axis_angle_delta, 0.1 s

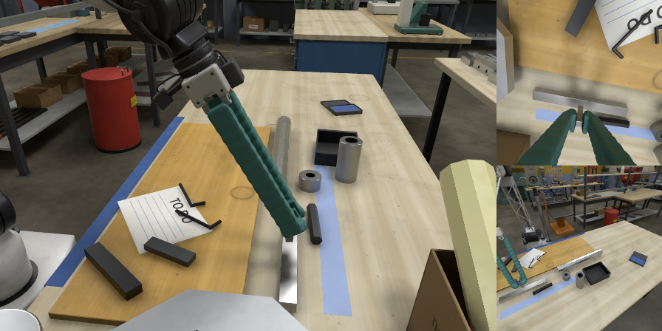R 861 -131 964, 48 5 -87, -9 100 1, 12. Camera 848 -707 1379, -10 87 -48, 99 12 1

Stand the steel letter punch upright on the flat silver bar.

position: 0.0 -0.1 -0.7; rotation: -0.87 0.37 -0.32 0.4; gripper: 0.0
